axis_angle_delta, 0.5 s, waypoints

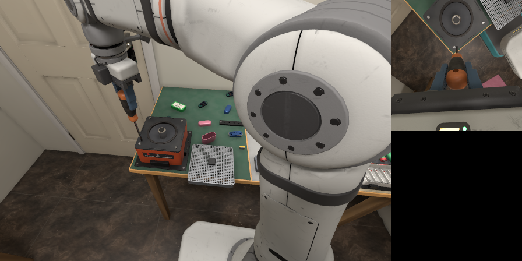R 344 391 283, 0 1 -100, -54 -84 0, 31. Base. Head 8 48. Camera 2 161 579, 66 9 -74, 14 -99 0

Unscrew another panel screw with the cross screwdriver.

position: 0.2 -3.5 0.0; rotation: 0.00 0.01 -1.00 66.7; gripper: 2.2
base: 0.0 0.0 0.0
